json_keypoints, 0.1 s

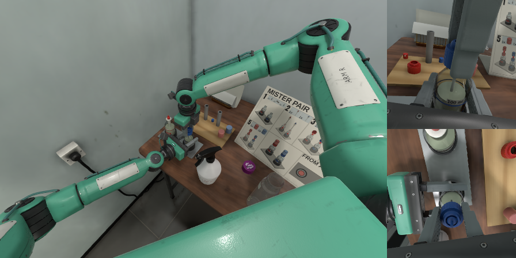R 565 -146 126, 1 0 -100, 59 -81 1, 33. L 571 -162 71, 44 -89 -13, -90 -44 -1, 45. Base. Head -18 49. Camera 129 -25 669, 62 -20 -76, -31 -95 0
{"right": {"points": [563.6, -145.1, 246.0, 549.5, -124.3, 125.8, 580.7, -166.8, 126.3]}, "left": {"points": [518.8, -55.2, 86.6, 542.1, -176.3, 71.1, 600.4, -147.7, 71.4]}, "base": [0.0, 0.0, 0.000], "head": [-0.319, 0.861]}

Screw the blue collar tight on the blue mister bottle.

{"right": {"points": [564.3, -145.1, 245.1, 562.5, -135.0, 125.1, 564.5, -155.1, 125.0]}, "left": {"points": [520.9, -54.6, 85.9, 548.9, -173.5, 70.7, 598.4, -149.1, 70.7]}}
